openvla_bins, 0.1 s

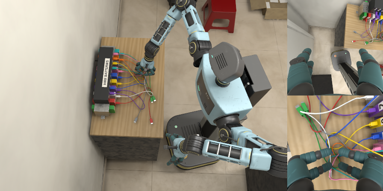R 1 -139 1777, -22 62 75, -96 -28 -5, 13, tips 19 -14 109, 19 14 109, -19 14 109, -19 -14 109. L 132 251 1287, -32 25 92, -1 -97 25, 112, tips 19 66 131, 19 -66 131, -19 -66 131, -19 66 131. Base. Camera 2435, -1 -40 -92

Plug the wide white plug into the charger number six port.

128 128 128 128 129 130 29 128 128 128 128 128 128 128 128 128 128 128 128 128 128 128 128 128 128 255 128 128 128 128 128 128 128 128 128 128 128 128 128 128 128
